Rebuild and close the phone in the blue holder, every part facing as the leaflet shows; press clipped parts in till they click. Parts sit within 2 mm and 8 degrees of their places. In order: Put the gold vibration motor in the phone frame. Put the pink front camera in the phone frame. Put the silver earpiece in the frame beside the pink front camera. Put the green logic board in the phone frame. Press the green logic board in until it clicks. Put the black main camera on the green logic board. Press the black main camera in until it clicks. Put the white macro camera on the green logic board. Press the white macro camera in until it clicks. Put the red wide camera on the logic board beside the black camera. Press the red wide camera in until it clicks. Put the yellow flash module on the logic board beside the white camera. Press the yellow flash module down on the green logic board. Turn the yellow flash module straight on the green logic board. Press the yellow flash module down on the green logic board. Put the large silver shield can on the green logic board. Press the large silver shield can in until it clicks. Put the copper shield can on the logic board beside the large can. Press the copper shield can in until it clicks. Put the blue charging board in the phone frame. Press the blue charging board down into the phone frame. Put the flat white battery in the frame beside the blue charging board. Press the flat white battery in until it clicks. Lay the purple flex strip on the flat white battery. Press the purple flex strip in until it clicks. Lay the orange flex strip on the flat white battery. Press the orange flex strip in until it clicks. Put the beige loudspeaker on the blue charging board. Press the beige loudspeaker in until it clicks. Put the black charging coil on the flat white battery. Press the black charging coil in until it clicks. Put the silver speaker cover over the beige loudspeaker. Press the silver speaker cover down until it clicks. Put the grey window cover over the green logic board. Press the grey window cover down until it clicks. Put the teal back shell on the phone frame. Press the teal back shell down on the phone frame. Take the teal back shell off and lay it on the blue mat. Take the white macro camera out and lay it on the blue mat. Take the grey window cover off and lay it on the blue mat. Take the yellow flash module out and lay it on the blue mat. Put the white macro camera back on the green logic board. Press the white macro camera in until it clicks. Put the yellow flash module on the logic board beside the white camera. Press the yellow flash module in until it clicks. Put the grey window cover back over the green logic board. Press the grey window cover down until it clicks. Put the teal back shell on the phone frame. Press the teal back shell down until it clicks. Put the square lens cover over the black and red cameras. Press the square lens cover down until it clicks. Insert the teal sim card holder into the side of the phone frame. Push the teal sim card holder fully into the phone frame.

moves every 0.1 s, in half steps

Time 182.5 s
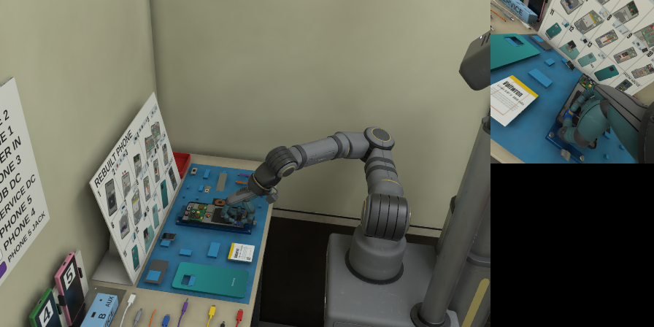C534 R500725505500599484402503518008t515524591i515552592m506537555e594688548

R502502501
hold
hold
R500502500
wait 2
Rt500502499i500498499
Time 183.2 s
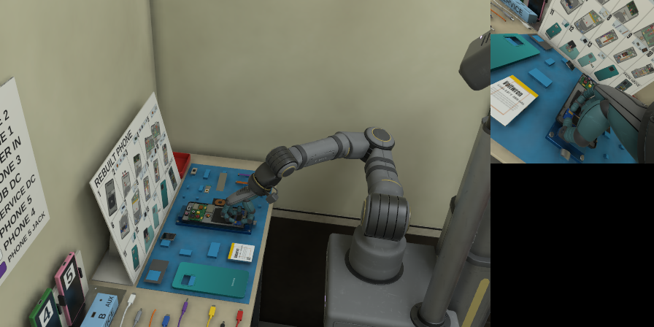C534 R500725505500599484402503518008t515524591i515552592m506537555e595688548

Rt500501500i500499500
Rt500499500i500501500
Rt500498500i500502500
Rt500496500i500503500
